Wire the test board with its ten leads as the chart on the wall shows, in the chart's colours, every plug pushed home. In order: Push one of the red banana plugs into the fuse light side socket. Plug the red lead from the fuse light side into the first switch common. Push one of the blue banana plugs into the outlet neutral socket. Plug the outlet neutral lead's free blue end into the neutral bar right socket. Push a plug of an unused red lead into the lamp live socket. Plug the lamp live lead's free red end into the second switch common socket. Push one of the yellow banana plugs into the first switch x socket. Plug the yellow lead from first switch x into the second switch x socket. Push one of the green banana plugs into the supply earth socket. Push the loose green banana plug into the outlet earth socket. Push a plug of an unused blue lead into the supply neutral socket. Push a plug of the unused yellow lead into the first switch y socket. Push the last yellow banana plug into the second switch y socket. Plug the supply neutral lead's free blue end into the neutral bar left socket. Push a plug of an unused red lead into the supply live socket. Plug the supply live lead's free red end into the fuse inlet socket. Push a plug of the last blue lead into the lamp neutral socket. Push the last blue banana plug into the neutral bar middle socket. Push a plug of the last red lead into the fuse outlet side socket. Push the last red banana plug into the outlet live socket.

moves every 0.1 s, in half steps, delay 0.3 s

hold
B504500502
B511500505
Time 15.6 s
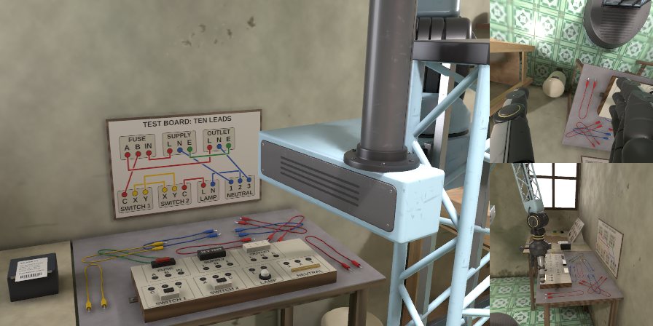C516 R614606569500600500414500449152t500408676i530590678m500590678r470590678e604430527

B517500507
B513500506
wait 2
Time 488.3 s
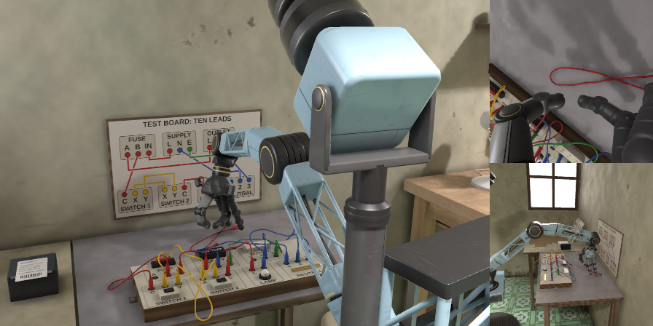C516 R474656613482594471560534572020t500477658i530625657m500521660r470624657e528575527

hold
hold
hold
R507490510503510497500
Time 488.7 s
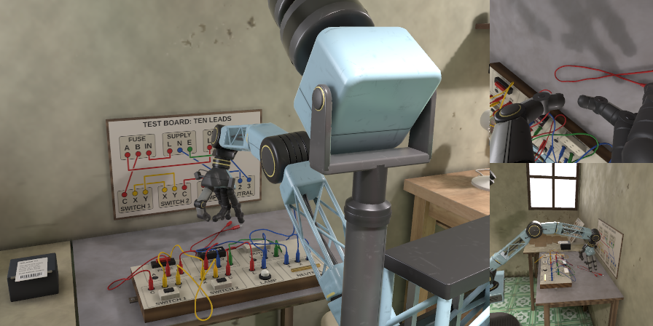C516 R474651613482594471560534572020t500477658i530625657m500521660r470624657e528574526

R515484522507524496500
R525482535512542492500
R529488542513556488500
R530494546515566483500
R530496546513568482500
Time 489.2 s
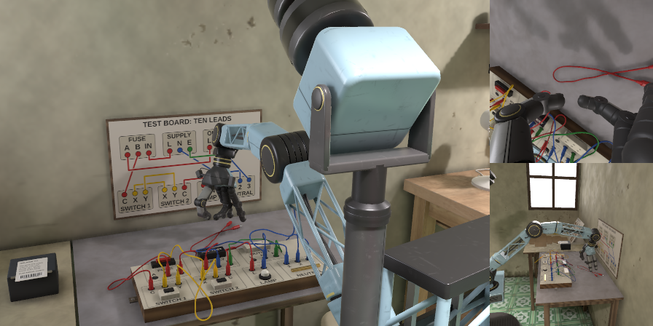C516 R476649615481595474565532569020t500477658i530625657m500521660r470624657e529573525

R529498545510568479500
R527502546509568478500
R526502545506566478500
R529504545505566479500
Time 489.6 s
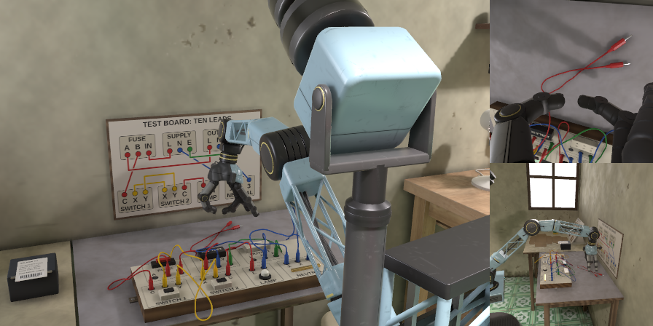C516 R482647624483598490591519537020t500477658i530625657m500521660r470624657e527570521

R530520546502562479500
R529536545501554480500
R522554537499540484500
R518562527499526490500
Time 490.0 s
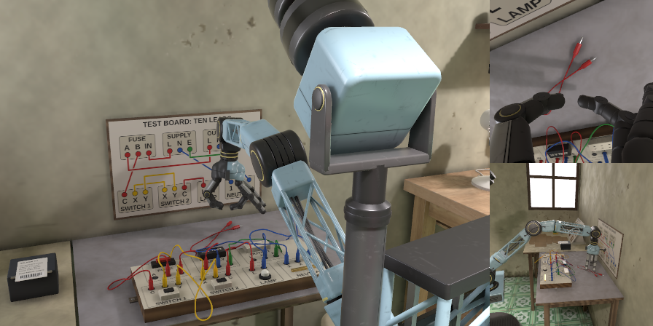C516 R488648633496600499600504492020t500477658i530625657m500521660r470624657e521575523

R509556516499514496500
R504542507
R501522501
hold
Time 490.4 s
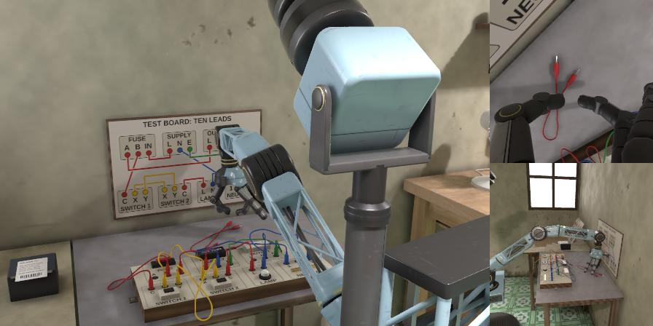C516 R493657641506600497592494462020t500477658i530625657m500521660r470624657e517586531

hold
hold
R499508499506504494500
R496514498510508490500
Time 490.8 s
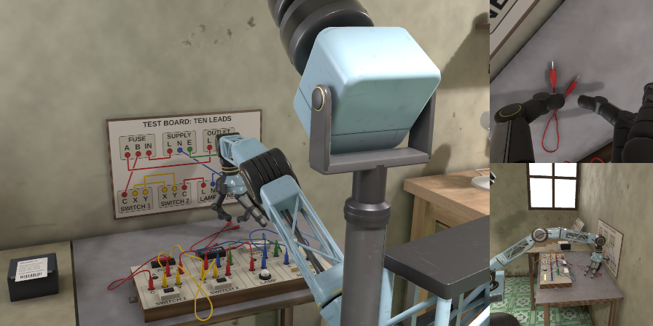C516 R493663642506600497592493460020t500477658i530625657m500521660r470624657e516588532

R494520497515512486500
R499524499516512485500
R499526499512508489500
R497524500504504493500
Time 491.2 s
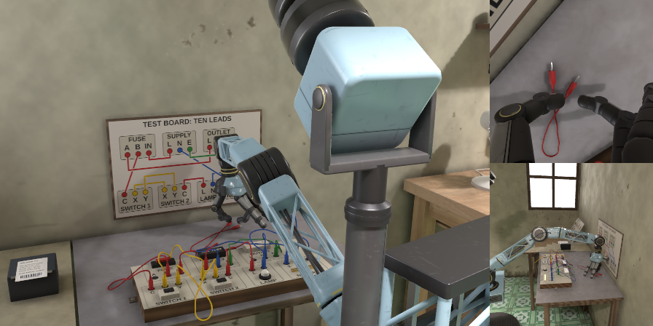C516 R493664641509600500590492458020t500477658i530625657m500521660r470624657e514587530

R500518500
R497512500501500499500
hold
hold
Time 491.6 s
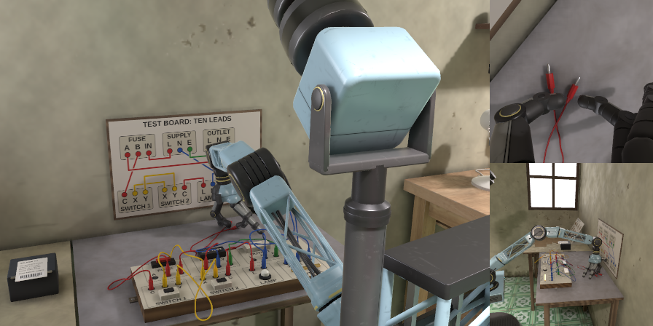C516 R493669642517598506587488452020t500477658i530625657m500521660r470624657e509587526

Rt500499501
hold
hold
Rt500499502
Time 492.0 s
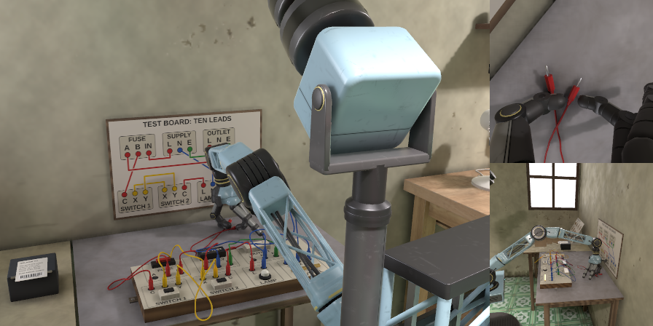C516 R493670642517598507587488451020t500478657i530625657m500521660r470624657e508587526

R501500499t500500501m500499500
Rt500504501m500495500
hold
Rt500504500m500495500
R500502500t500504500m500495500
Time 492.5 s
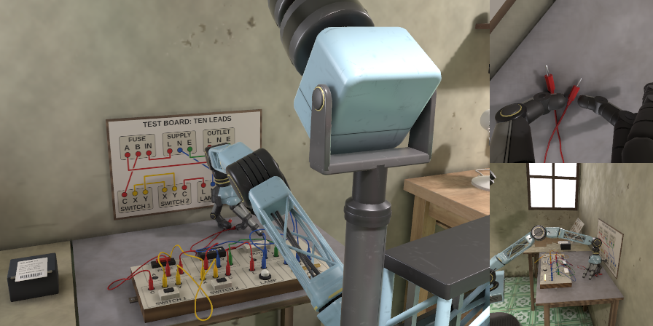C516 R493670642517598507587488451019t500478657i530625657m500521660r470624657e508587526

Rm500495500
Rt500504500m500495500
Rt500499500m500499500
Rt500502499i500497502m500496498r500498502
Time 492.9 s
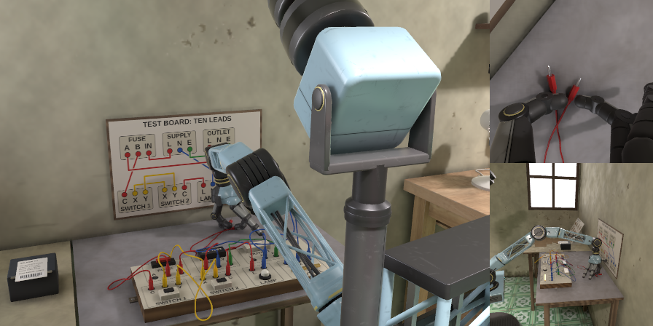C516 R493670642517598507587488452009t500482658i530625657m500515660r470624657e508587526

Rt500503498i500493506m500494497r500493506
Ri500492506
Ri500492506r500492506
Ri500492506r500492506
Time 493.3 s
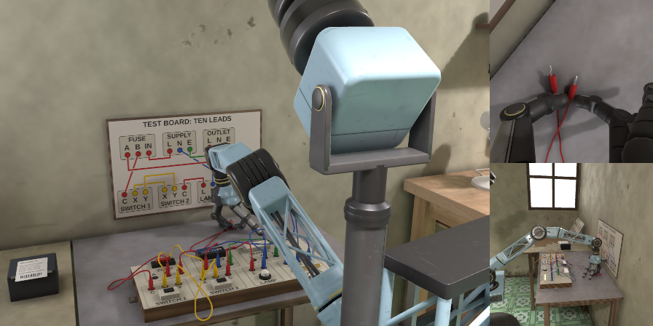C516 R493670642517598507587488451006t500483658i530624658m500513660r470624658e508587526

Ri500492505r500492506
Ri500492505r500492505
Ri500492505
R500500500t500505497i500495503m500491495
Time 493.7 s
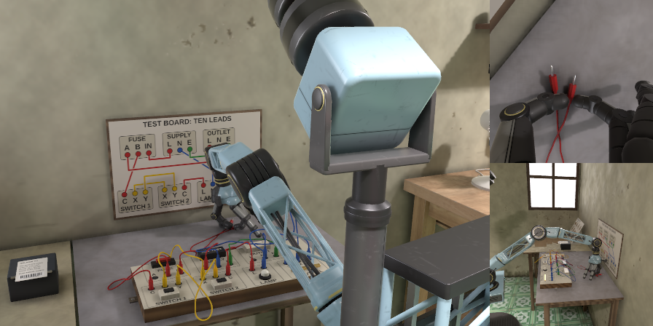C516 R493670642517598507587488451005t500484658i530614665m500512660r470614665e508587526

R500498500t500508496i500495503m500487493r500495503
R500494500i500494504r500493504
R500486500t500505498i500493504m500492496r500493504
R500478500i500493503m500493496r500495503
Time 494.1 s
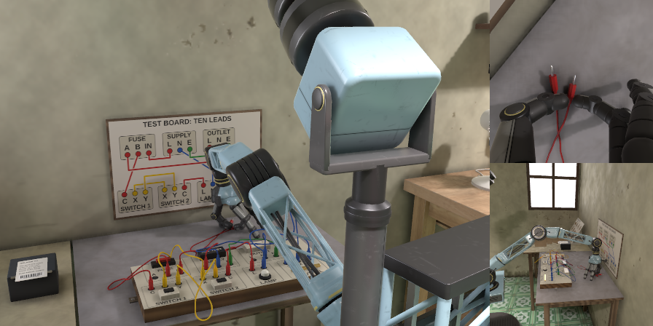C516 R493670642517598507587488452005t500484658i530604671m500512660r470606670e508587526

R500472500r500496502
R500472500
R500476500i500499501
R500482500
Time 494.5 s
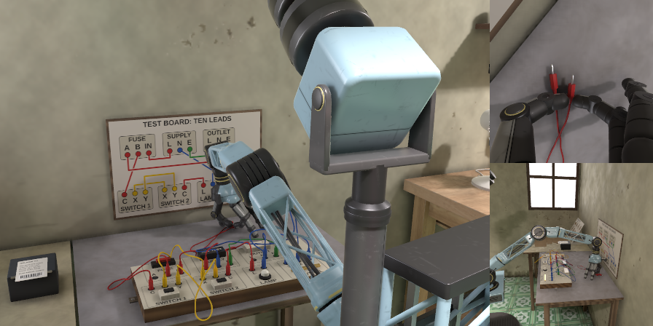C516 R493668642517598507587488451005t500484658i530597675m500512660r470599675e508587526

Rr500498500
hold
hold
hold
